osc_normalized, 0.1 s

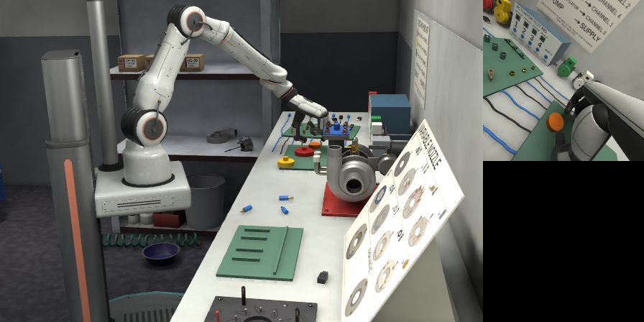R 684 203 853, 5 -3 -100, 96 -26 6, 30, tips 22 31 157, 23 102 158, 9 62 106, -14 57 94, -30 55 85. Base. Camera 28 -1835 1450, 17 94 -30, 98 -19 -3

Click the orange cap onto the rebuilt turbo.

[0.000, 0.000, 0.000, 0.000, 0.000, 0.000, 0.56, 0.000, 0.000, 0.000, 0.000, 0.000, 0.000, 0.000, 0.000, 0.000, 0.000, 0.000, 0.000, 0.000, 0.000, 0.000, 0.000, 0.000, 0.000]
